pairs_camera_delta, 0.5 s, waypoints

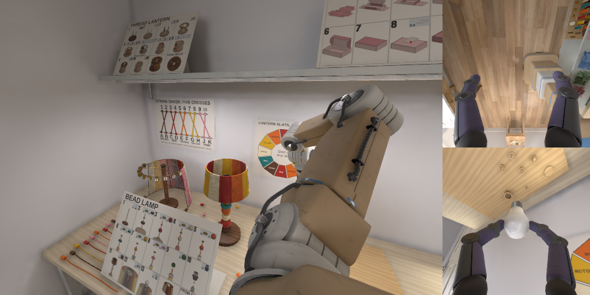R 359 207 678, 41 79 46, -40 -30 87, 37, tips 0 -27 146, 0 27 146. L -523 373 -168, 0 95 32, 36 -30 88, 126, tips 0 75 146, 0 -74 147. Base. Head -69 19. Camera 649, 0 -95 -33

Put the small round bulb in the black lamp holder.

R: position x=-140 y=-129 z=-28 rotation rx=-0.2 ry=-20.3 rz=-6.7 grip=-15 thumb thumb_x=+0 thumb_y=+15 thumb_z=-4 index index_x=+0 index_y=-23 index_z=-7 | L: position x=+0 y=+0 z=+0 rotation rx=+0.0 ry=+0.0 rz=-0.1 | base forward=+0 left=+0 turn_left=+0.0 | head pan=+0.0 tilt=+0.2
